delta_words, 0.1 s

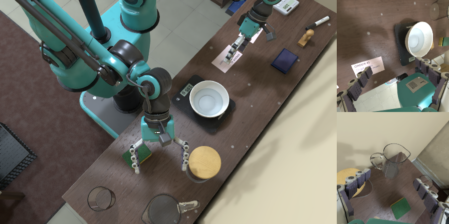R -24 722 90, 4 70 -71, -100 0 -6, 116. L 244 821 526, -27 91 -32, -59 -42 -69, 116. Camera 1760, 0 94 34, 100 0 0

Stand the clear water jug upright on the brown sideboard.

R up 5 away 5 tipaway 0 L right 0
